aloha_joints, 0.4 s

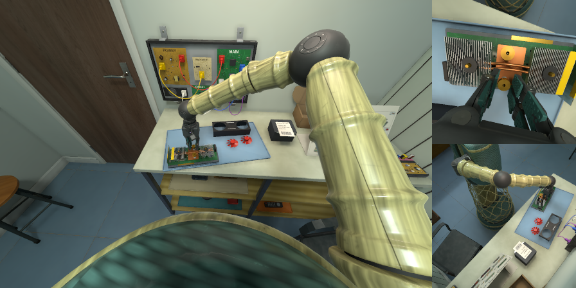R joints 114 -10 56 90 -61 -55 69, 622 294 71, -1 0 -100, -24 97 0, 28. Torso joints 716. Camera 126 21 680, 65 18 -74, 27 -96 0
[1.981, -0.172, 0.969, 1.568, -1.056, -0.959, 1.202, 0.25, 0.716]

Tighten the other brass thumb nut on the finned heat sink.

[1.897, -0.120, 1.061, 1.569, -1.183, -1.052, 0.381, 0.25, 0.716]
